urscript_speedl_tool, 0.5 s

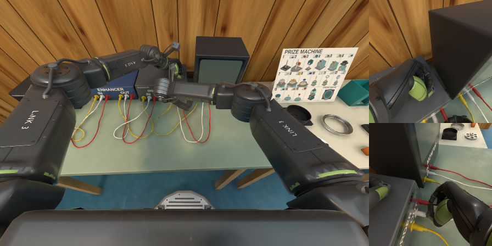R -8 486 495, -17 82 55, 97 25 -7, 0, tips 16 37 106, 19 53 108, 7 45 63, -10 43 56, -22 41 51. L -6 402 590, 51 86 -6, -14 1 -99, 0, tips 18 -42 104, 19 -52 107, 6 -45 63, -10 -43 56, -22 -41 51. Base. Head 0 54. Camera 1327, 0 81 59, 100 0 0

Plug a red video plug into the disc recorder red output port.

speedl(in_tool([-0.021, 0.003, -0.010, 0.00, 0.00, 0.00]), a=5) # right
rq_move(255) # right
set_thumb([0.001, -0.002, 0.001]) # right
set_index([0.000, 0.000, 0.000]) # right
set_middle([0.000, 0.000, 0.000]) # right
set_ring([0.000, 0.000, 0.000]) # right
set_little([0.000, 0.000, 0.000]) # right
speedl(in_tool([-0.003, -0.013, -0.002, 0.00, 0.00, 0.00]), a=5) # left
rq_move(255) # left
set_thumb([0.000, 0.000, 0.000]) # left
set_index([0.000, 0.000, 0.000]) # left
set_middle([0.000, 0.000, 0.000]) # left
set_ring([0.000, 0.000, 0.000]) # left
set_little([0.000, 0.000, 0.000]) # left
set_base([0.000, 0.000, 0.000])
set_head([0.00, 0.00])
